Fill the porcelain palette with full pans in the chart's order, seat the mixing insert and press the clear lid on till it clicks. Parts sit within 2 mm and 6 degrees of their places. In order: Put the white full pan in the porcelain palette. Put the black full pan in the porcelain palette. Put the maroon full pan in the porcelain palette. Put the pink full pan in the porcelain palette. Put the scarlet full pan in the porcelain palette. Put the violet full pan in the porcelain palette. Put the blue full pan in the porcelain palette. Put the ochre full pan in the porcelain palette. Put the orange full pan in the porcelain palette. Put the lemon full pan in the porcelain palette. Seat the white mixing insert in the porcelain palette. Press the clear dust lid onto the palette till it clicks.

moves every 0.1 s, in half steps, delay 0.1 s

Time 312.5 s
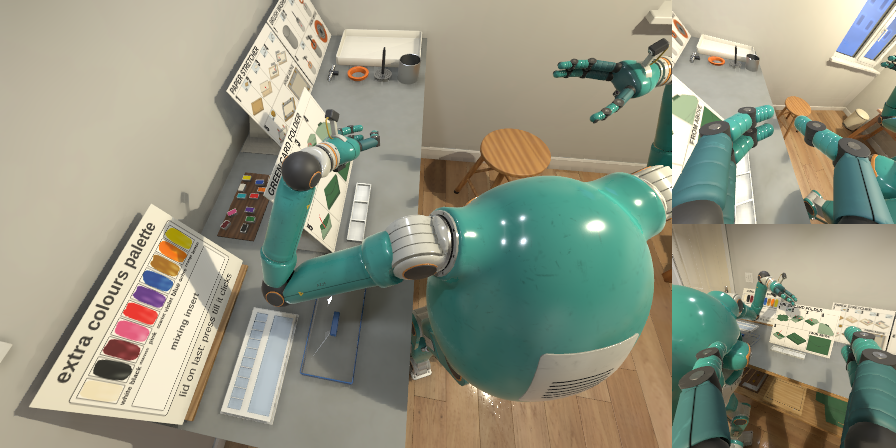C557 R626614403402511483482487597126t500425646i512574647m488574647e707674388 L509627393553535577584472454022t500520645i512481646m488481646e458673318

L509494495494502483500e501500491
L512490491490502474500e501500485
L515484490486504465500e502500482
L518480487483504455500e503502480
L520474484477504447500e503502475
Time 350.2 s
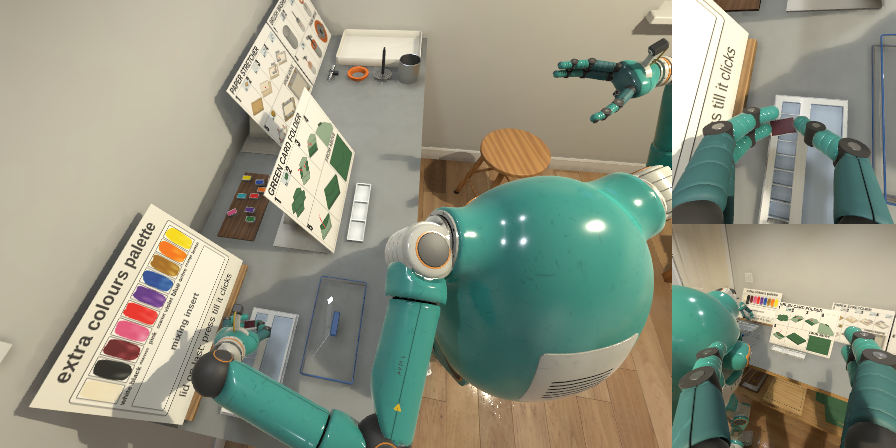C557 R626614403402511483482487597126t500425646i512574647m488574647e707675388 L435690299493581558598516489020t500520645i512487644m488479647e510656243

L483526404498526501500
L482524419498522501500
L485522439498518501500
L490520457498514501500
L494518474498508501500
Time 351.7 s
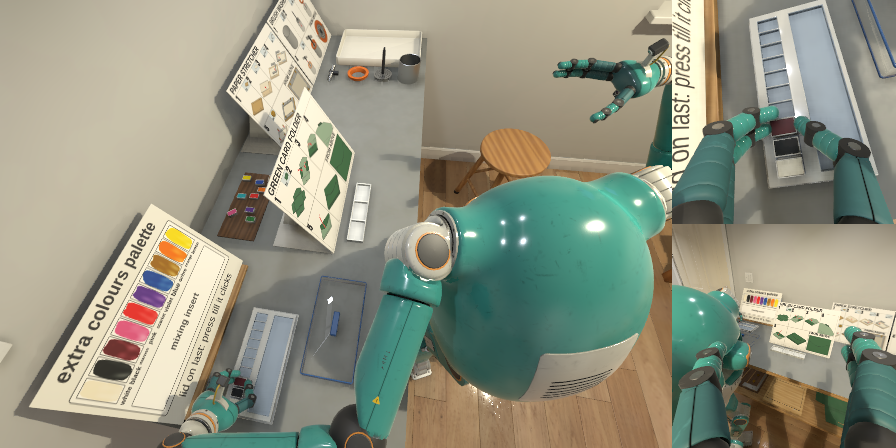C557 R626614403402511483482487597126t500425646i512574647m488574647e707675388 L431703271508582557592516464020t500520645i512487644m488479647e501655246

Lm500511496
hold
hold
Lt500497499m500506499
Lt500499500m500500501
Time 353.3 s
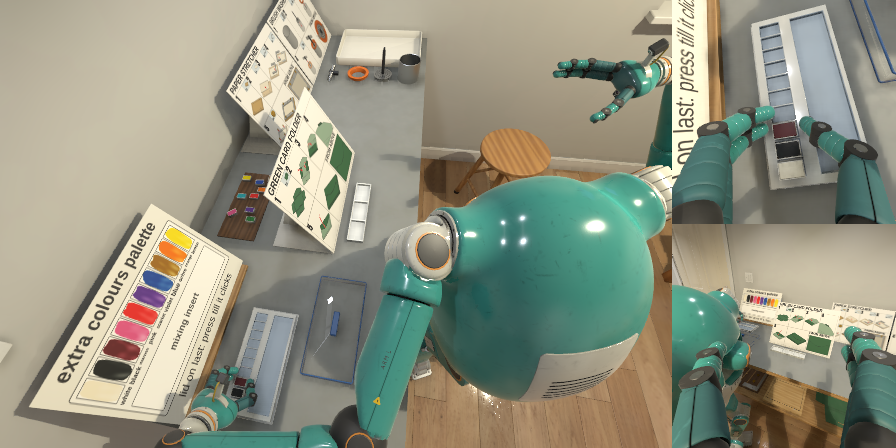C557 R626614403402511483482487597126t500425646i512574647m488574647e707675388 L431700273508581558592516465031t500526645i512482645m488475647e501655245

L500462573504490499500
L501466587506488500500
L501468598506486500500
L502470606507486497500i500499500
L501474609507486497500
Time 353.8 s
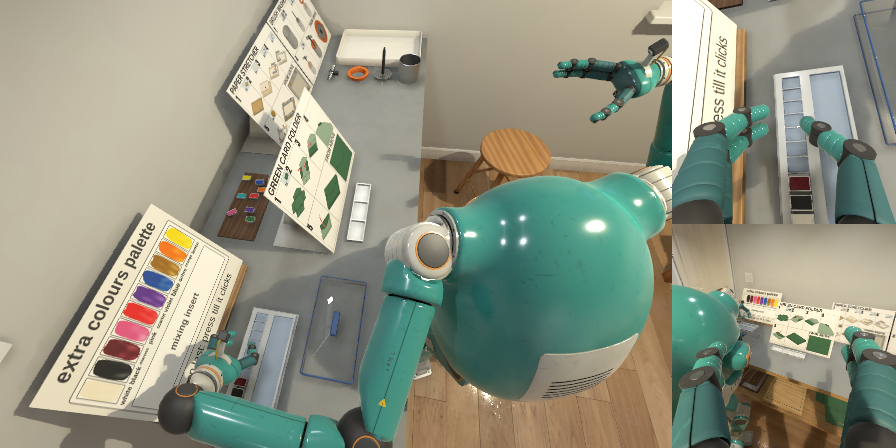C557 R626614403402511483482487597126t500425646i512574647m488574647e707675388 L431690294502579561595516475034t500526645i512476646m488475647e503655245

L501478609508484499500
L503480608508484499500
L503482610508484499500
L503486608507484502500
L501490609507484502500e462516525
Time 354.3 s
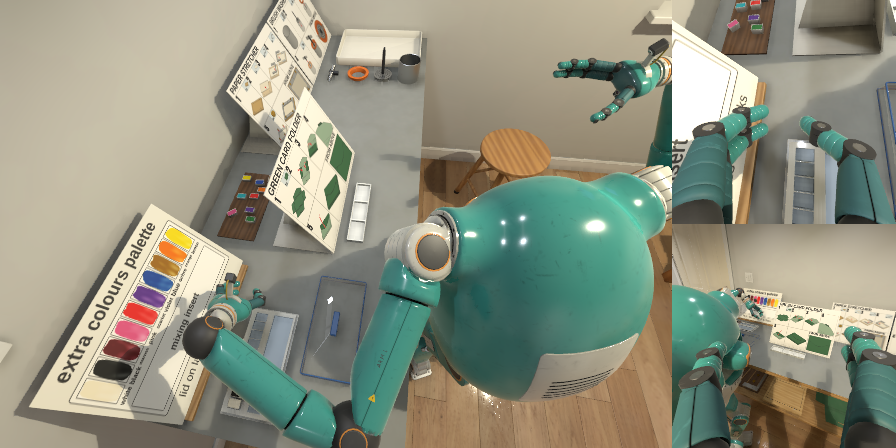C557 R626614403402511483482487597126t500425646i512574647m488574647e707675388 L431684324495575566598516490034t500526645i512475647m488475647e498657248

L499490610508484499500
L495494611508482499500
L489500611507482502500
L481504608507482502500
L473508604507482502500
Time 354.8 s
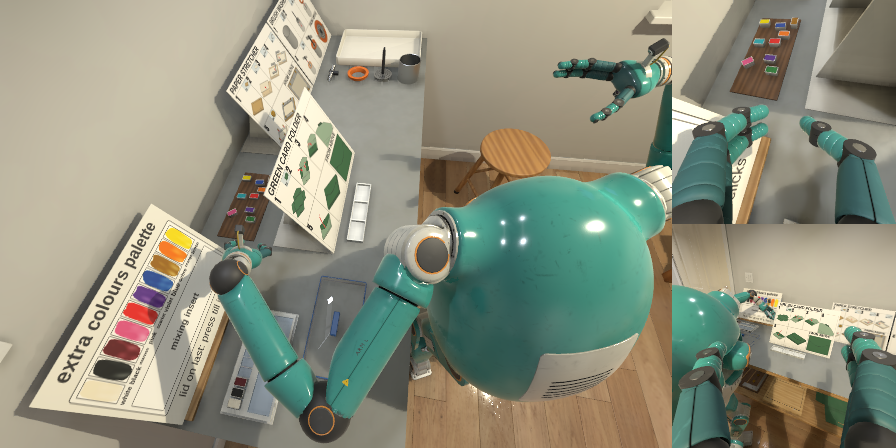C557 R626614403402511483482487597126t500425646i512574647m488574647e707675388 L430682354484571569598517506034t500526645i512475647m488475647e485659256

L465514603507480502500
L456522598507480502500
L444528590505480502500
L436534584505480502500
L433538573503480501500
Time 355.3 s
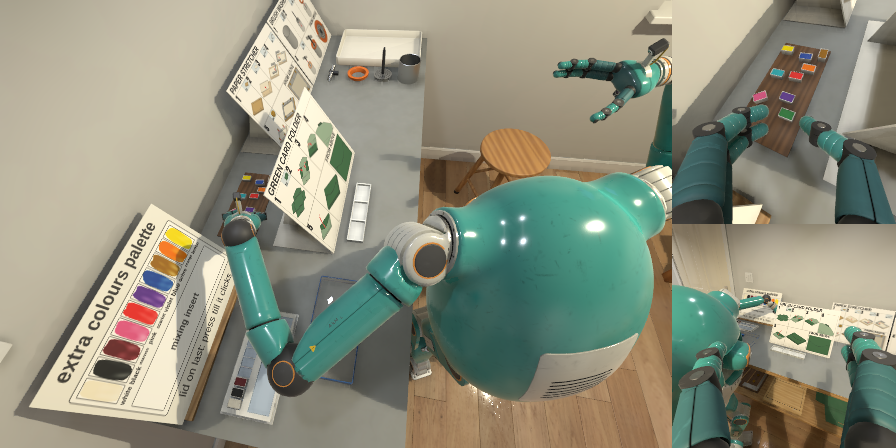C557 R626614403402511483482487597126t500425646i512574647m488574647e707675388 L420686381471566569596517524034t500526645i512475647m488475647e469663274

L435542559503482501500
L444538543503486501500
L453534529501490502500
L468530517501494502500
L484522508
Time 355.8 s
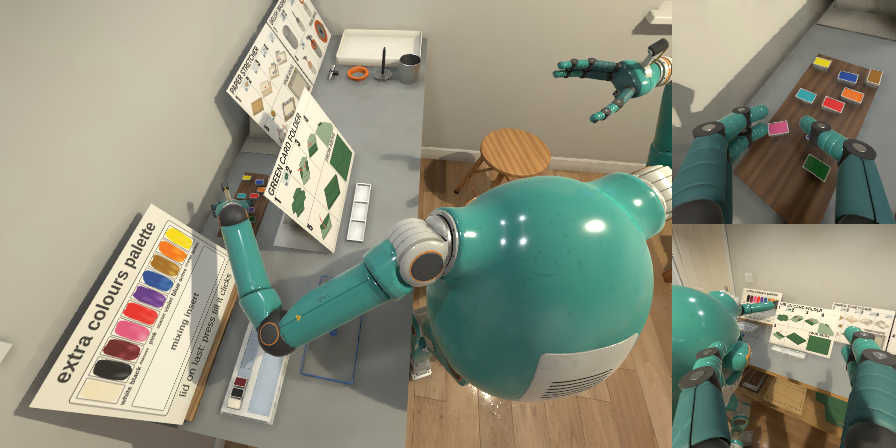C557 R626614403402511483482487597126t500425646i512574647m488574647e707675388 L403696397461564566591517537034t500526645i512475647m488475647e461668292

L493514503500498500500
hold
hold
hold
L498502501489500494500
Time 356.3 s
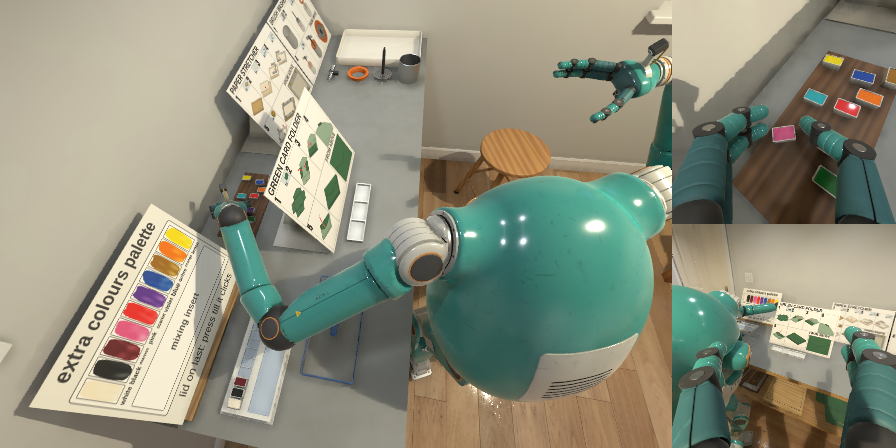C557 R626614403402511483482487597126t500425646i512574647m488574647e707675388 L402698397460564566591517539034t500526645i512475647m488475647e461669293

L496504501478502487500
L497502503473502485500
L497504503472502483500
L495502504474502482500
L496502501475502484500
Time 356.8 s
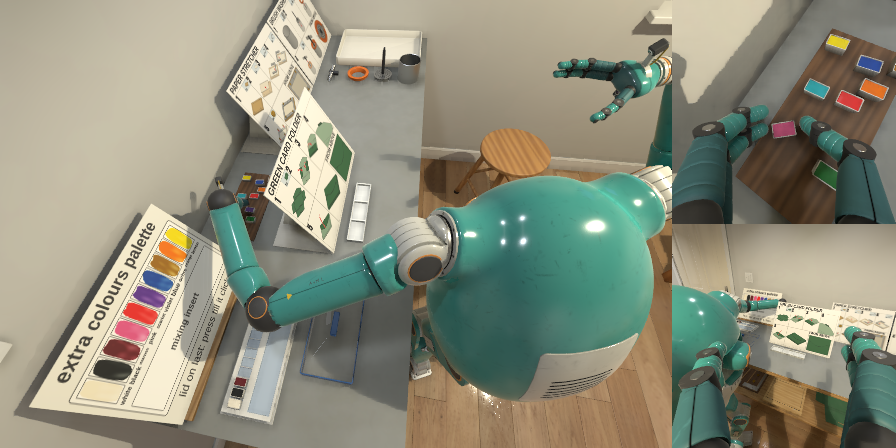C557 R626614403402511483482487597126t500425646i512574647m488574647e707675388 L401700398470580551593513534034t500526645i512475647m488475647e456661301

L498500501484502491500
hold
hold
hold
L502502499t500502500i500498500m500499500
L501506497
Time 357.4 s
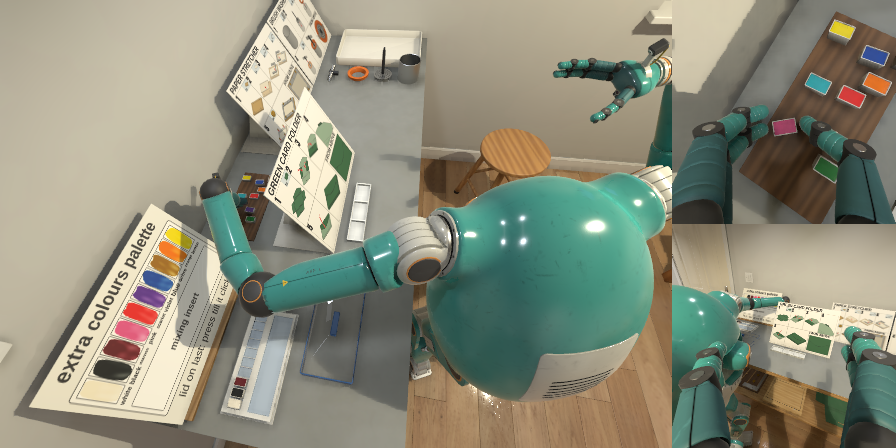C557 R626614403402511483482487597126t500425646i512574647m488574647e707675388 L401700398475586544594511532034t500526645i512475647m488475647e453656307

L501514497
L502518499
L500516500
L500510500
hold
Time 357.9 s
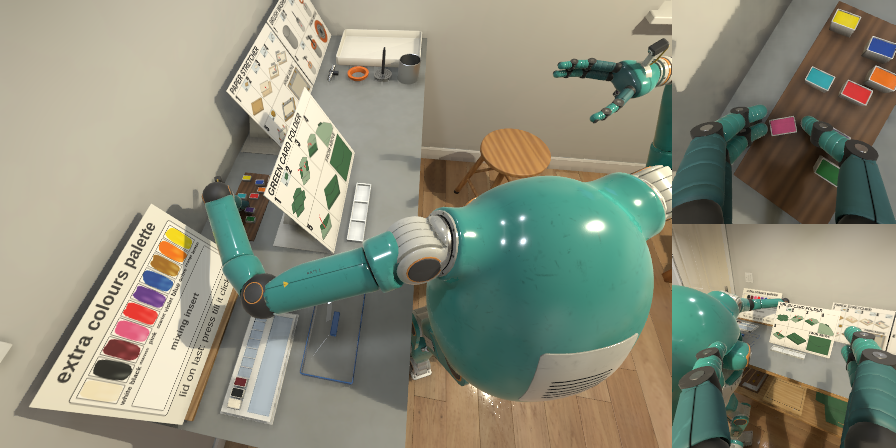C557 R626614403402511483482487597126t500425646i512574647m488574647e707675388 L401703397475586544594511532037t500528645i512473647m488474647e453657307

hold
Lt500496500i500504500m500505500
Lt500495500i500505500m500506500
Lt500495500i500505500
Lt500495500i500505500m500505499
Lt500499500i500501500m500502499
